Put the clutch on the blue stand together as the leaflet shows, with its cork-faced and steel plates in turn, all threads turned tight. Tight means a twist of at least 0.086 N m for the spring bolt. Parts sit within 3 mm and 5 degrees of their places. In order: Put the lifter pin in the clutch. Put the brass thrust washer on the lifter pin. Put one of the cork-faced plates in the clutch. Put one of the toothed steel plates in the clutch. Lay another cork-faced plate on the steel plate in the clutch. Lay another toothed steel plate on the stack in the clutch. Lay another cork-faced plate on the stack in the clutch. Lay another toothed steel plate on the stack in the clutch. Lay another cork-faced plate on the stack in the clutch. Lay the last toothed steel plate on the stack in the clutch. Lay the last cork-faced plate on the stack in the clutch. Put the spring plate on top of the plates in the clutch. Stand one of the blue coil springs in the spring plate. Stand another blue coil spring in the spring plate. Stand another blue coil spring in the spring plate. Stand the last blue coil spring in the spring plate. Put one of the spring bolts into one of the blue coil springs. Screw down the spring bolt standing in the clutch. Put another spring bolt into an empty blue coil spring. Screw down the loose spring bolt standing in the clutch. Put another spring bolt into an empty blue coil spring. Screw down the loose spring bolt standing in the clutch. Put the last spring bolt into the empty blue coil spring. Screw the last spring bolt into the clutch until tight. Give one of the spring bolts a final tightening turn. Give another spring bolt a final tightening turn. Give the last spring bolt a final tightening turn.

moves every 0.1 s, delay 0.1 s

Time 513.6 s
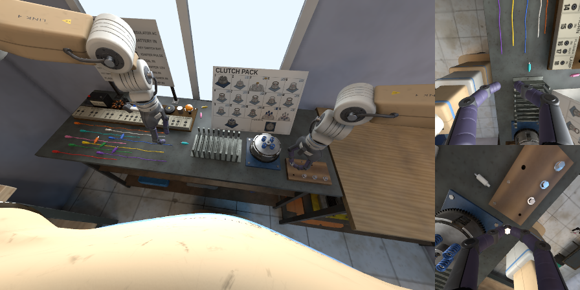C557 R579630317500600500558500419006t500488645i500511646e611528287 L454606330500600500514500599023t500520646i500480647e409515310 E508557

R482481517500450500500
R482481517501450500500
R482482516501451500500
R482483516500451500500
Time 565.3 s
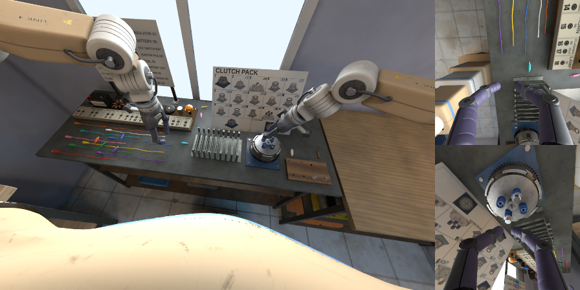C557 R555616342473594523452508412014t500485646i500515646e607536289 L454607330500600500514500599023t500520646i500480647e409516310 E508557

R498497500496450481500
R498498500497449482500
R498499500497451482500
R499499499499450485500
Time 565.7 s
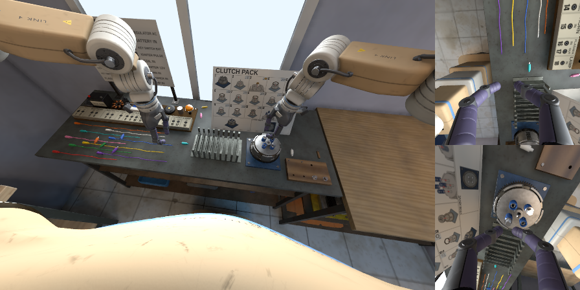C557 R555616342490599503526505404015t500484646i500516646e585528296 L454607330500600500514500599023t500520646i500480647e409516310 E508557

R499498499500448492500
R501499498500447498500
R502500498501447500500
R501500498501448500500
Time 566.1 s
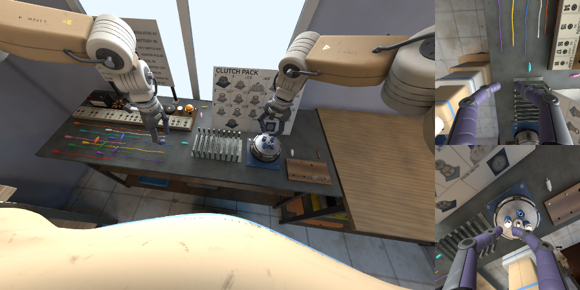C557 R555616343500600499581500441015t500484646i500516646e578525297 L454607330500600500514500599023t500520646i500480647e409516310 E508557

R501500498500449500500e495498500
R500500498500454500500
R500501499500461500500
R501504499500472500500
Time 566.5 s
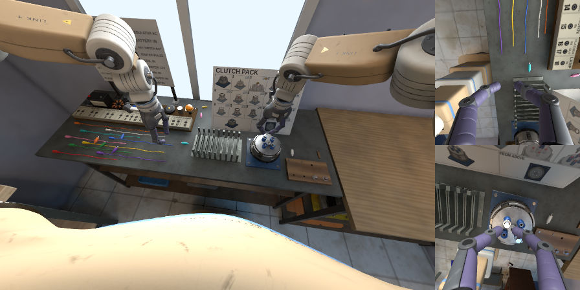C557 R555617343501600500598499518015t500484646i500516646e576521296 L454606330500600500514500599023t500520646i500480647e409515310 E508557

R501510498500486501500
R501511498500495501500
R501506498
hold
